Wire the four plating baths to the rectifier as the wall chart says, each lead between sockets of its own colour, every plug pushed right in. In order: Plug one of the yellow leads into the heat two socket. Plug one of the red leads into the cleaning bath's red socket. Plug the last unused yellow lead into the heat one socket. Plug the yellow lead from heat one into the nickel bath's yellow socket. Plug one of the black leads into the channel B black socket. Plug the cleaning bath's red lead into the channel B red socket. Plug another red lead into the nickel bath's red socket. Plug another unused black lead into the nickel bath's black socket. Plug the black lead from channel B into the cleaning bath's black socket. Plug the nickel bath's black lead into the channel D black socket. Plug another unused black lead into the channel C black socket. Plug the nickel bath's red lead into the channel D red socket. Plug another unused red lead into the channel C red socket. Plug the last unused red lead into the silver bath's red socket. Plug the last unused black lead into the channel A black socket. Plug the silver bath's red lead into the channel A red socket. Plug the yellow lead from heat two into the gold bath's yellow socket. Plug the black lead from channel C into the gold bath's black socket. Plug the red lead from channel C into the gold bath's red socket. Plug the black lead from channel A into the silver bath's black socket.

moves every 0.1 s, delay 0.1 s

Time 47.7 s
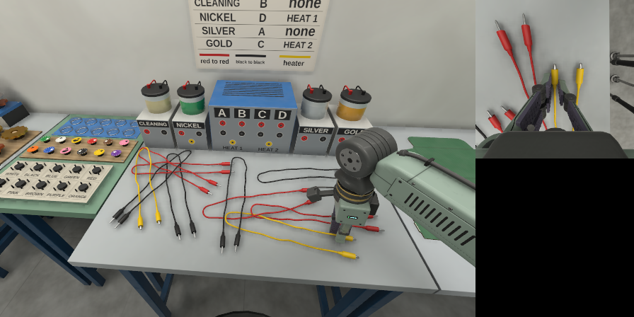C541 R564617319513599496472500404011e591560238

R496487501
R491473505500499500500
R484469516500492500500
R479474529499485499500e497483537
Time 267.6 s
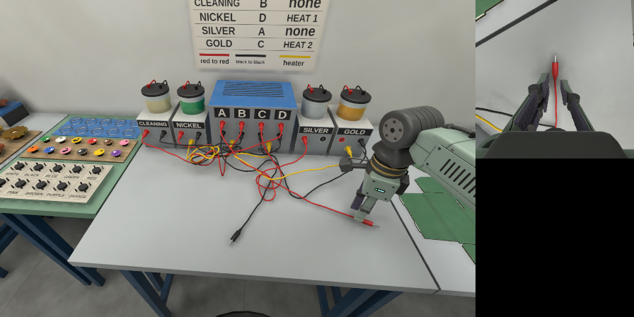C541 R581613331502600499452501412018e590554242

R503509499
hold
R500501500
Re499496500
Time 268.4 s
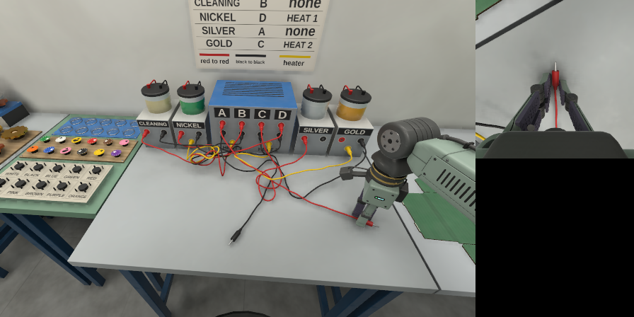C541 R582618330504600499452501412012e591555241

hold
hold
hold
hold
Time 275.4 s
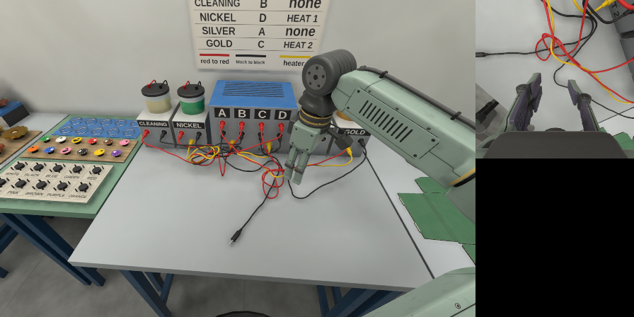C541 R542595351497600504555499583048e587555272

R500500501501443499500e499497500
R499500501502440499500e500501501
R498500498502444499500e500504503
R482502489501457499500e499495499
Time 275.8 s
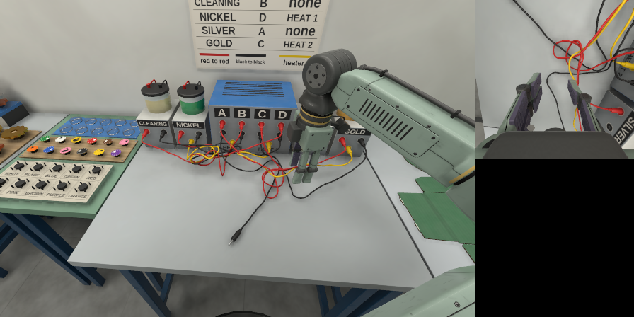C541 R542595351497600503477497597048e587554273

R466505480499472499500e497489500
R457506474498479499500e497493504
R455506473498480500500e497500510
R456506474498481501500e496501513
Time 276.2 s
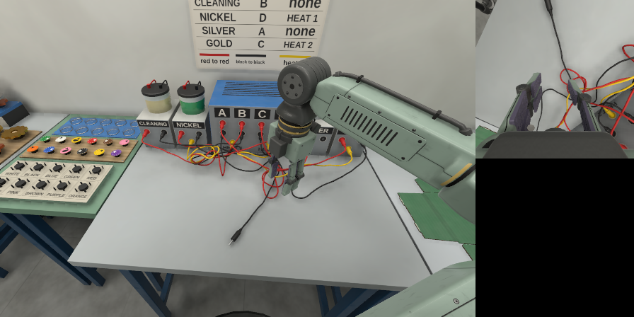C541 R528597343498600500439498579048e586552274

R456507473498482501500e495501515
R464512476498484500500
R475516481498488500500
R485516487499493500500
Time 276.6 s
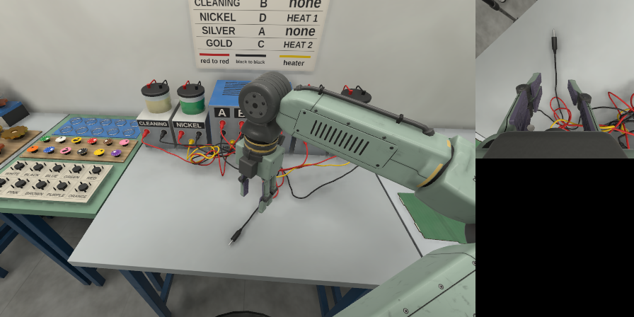C541 R512600333498600498422500562048e584552279

R492513491
R497507496
hold
R500500500
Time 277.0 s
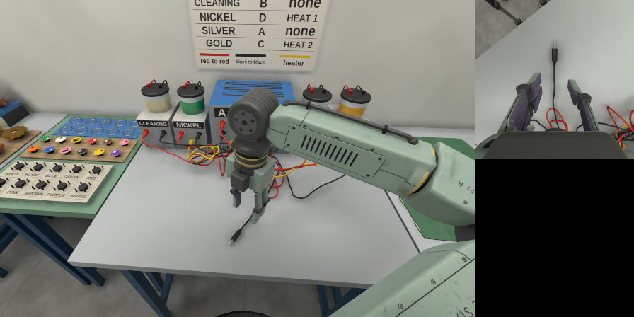C541 R509605330498600497419500559048e584555281

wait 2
R497507495500500500470
R493514490
R492519487e501504500
R492518488499500501500e501504500
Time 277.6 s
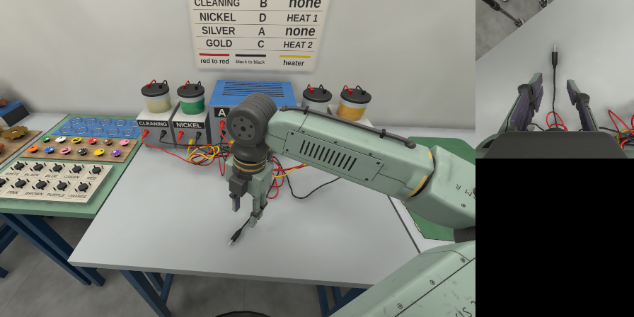C541 R507608328498600497419500559041e584556281

R493518489
R494518491
R496514494
R498509497
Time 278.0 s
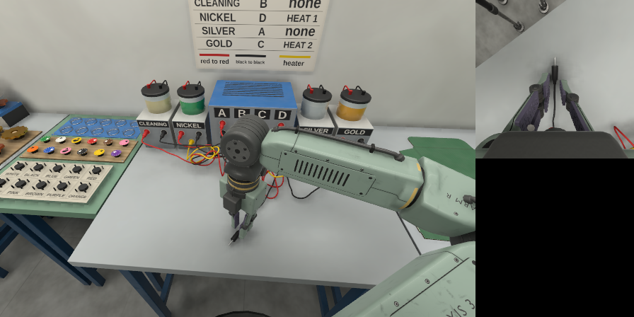C541 R504616323497600496419500559018e585559282

hold
hold
R500500500500500500482
hold
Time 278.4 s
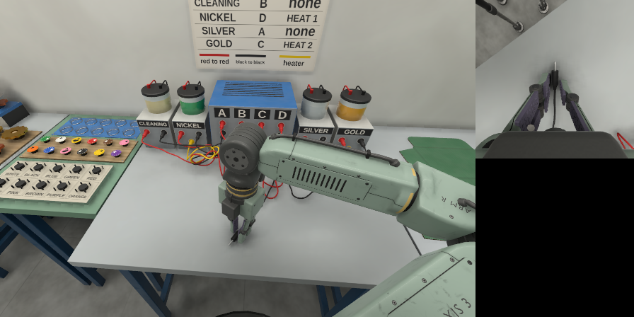C541 R504618323497600496419500559018e585560282

hold
hold
hold
hold
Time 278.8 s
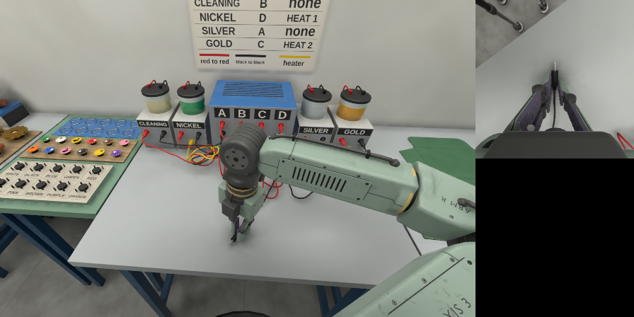C541 R504618323497600496419500559011e585560282

hold
hold
R503487504
R508473509500501500500e500487494
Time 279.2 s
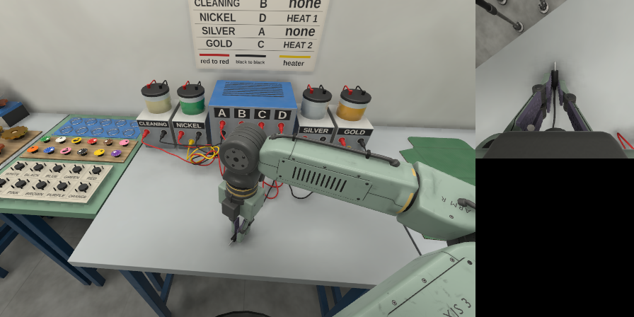C541 R504618323497600496419500559011e585560282

R520465517500507500500
R531467525500513500500
R540473531500516500500e504491483
R545479534500517500500e502491486
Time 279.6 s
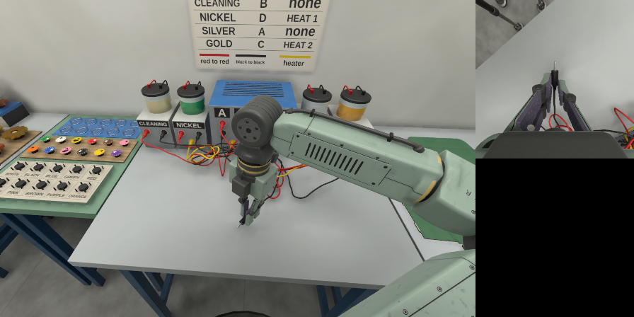C541 R511606329497600496425500566011e586555278

R545484534500517500500
R547484535500518499500
R547487535500518499500e499495499
R545490534500520499500e497493502
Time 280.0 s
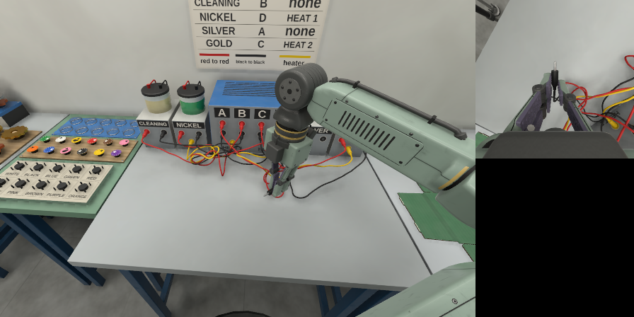C541 R530598343495600497443500582011e586553274

R529495523499533499500e496488500
R510499509499548498500e496483495
R501500501498557497500e495478492
R500500499498559498500
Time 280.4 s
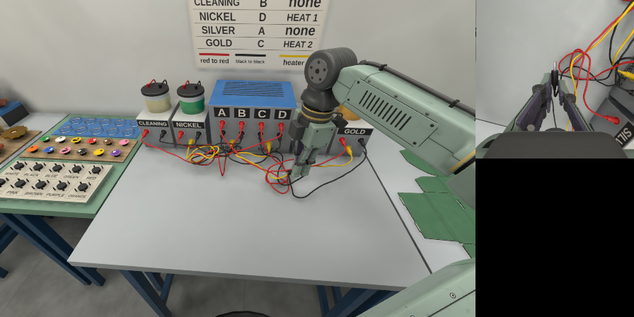C541 R542595352494600497485502599011e585548273

R500500500498557499500e498493497
R500500500497558499500
R500500500497557499500e500501501
R503500502498555499500e502506502
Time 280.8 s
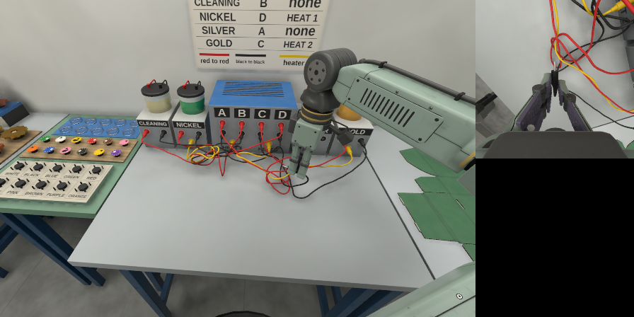C541 R542595352495600498563505577011e584543271

R518501515500542499500e503513507
R536500529501528499500
R546501536502519499500
R548501538503518498500
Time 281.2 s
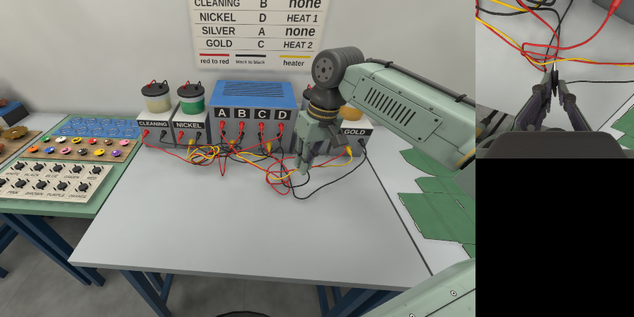C541 R549595357495600500596505528011e584547274

R546501538503517498500e493500518
R543502538503516498500
R530507536503514497500
R514514530503511497500
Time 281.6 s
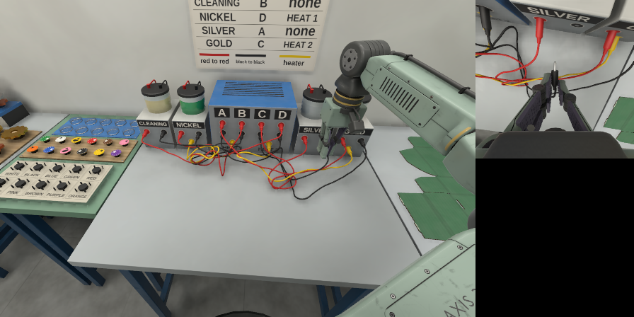C541 R568595372497600503600503503011e582548282

R504515521
R501511512
R500506505501500499500
R499503502
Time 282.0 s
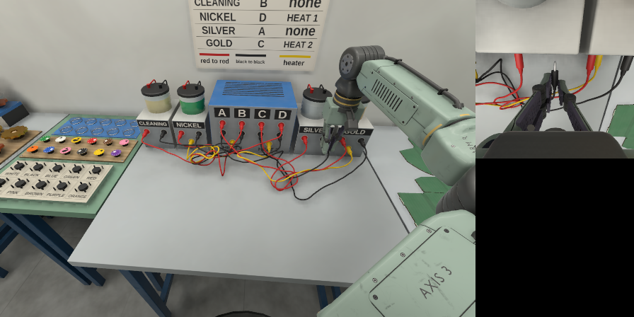C541 R572600381500600506600500493011e580551289

hold
hold
hold
R501500504498500500500
R501500508496500500500
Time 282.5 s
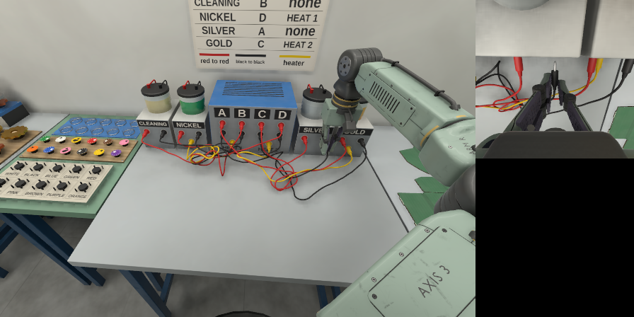C541 R572601382500600506600500493011e580552289

R501500511
R500500511
R501500510500500500500
R501501512e492498510
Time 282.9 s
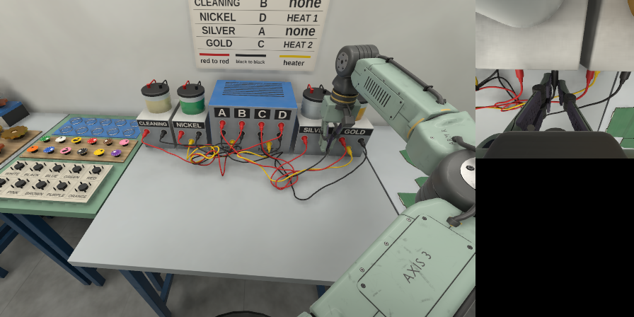C541 R573601386500600502600500493011e576552295

R501501512
R501500511
R501501510
hold
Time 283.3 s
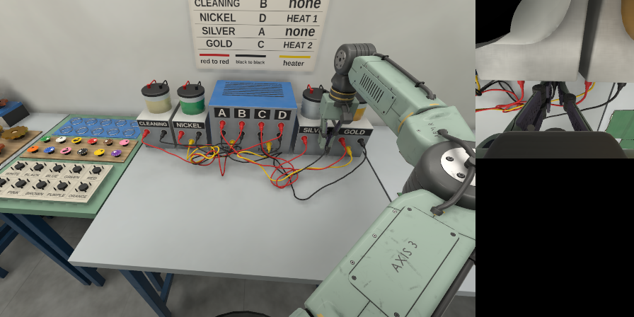C541 R573601389499600501600501493011e574552299

R500500503
R500500501
R500500500
hold
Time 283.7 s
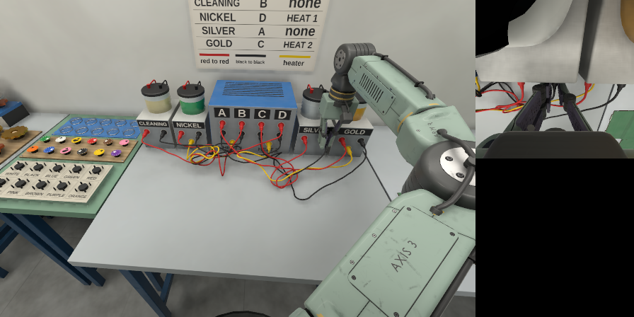C541 R573601389500600501600500493011e574552298

hold
R500500501501500500510
R500500501501500500508
hold
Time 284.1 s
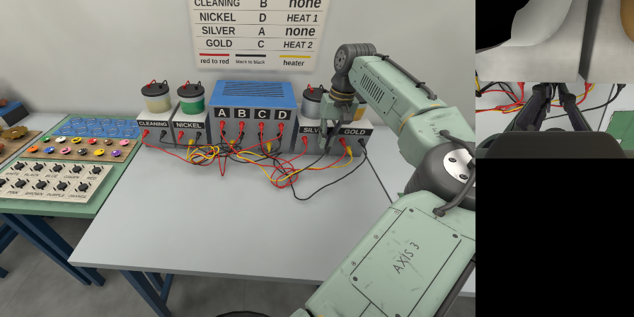C541 R573601389500600502600500493011e574552298

hold
hold
hold
R500486499
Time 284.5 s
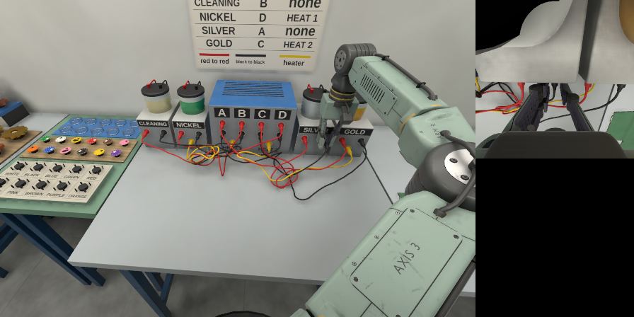C541 R573601389500600503600500493019e574552298

R500472497
R499468487
R498475475501501500540e510483474
R498483465502501500540
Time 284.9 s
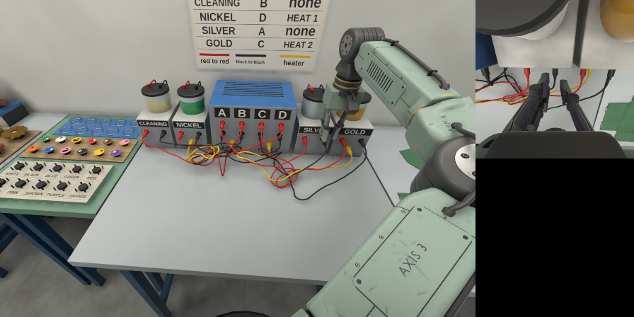C541 R573592385500600503600500493019e574549296

R498486460502500500540
R497488460502500500500
R497488460e513490459
R497488459501501500500e510490459
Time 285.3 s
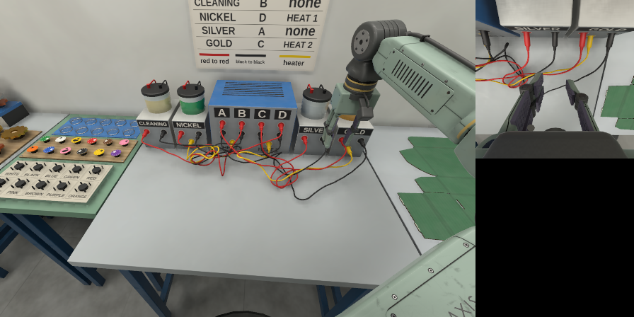C541 R571586370501600507600500492045e581544280

R497489460501500501500e508492460
R498491468501500501500
R498493478
R499497488500500500500
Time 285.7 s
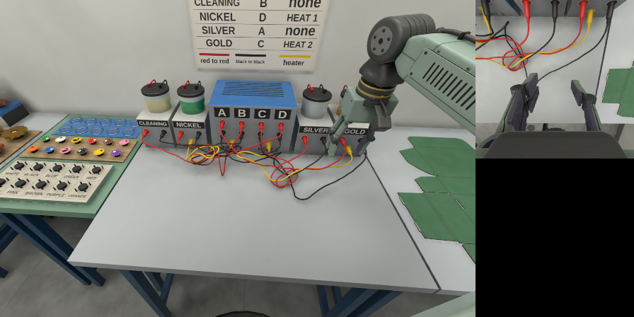C541 R570581355501600509600500492059e584540264

hold
hold
hold
hold
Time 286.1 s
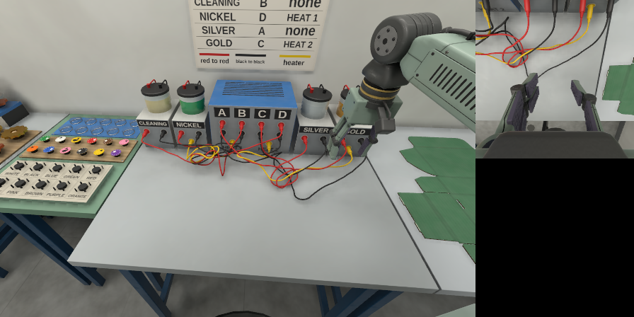C541 R570581353501600509600500492059e585540261

hold
hold
hold
hold
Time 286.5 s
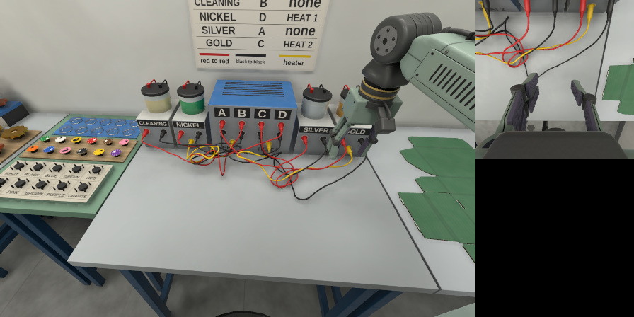C541 R570581353501600509600500492059e585540261

hold
hold
hold
hold
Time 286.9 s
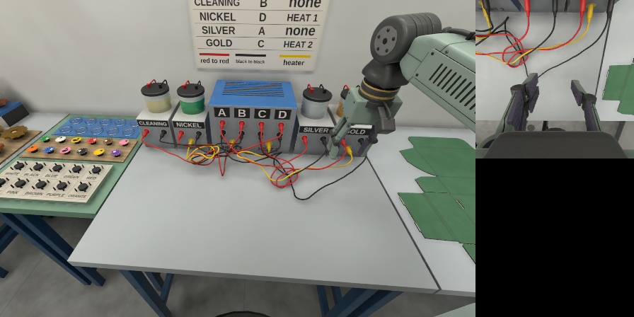C541 R570581353501600509600500492059e585540261

done
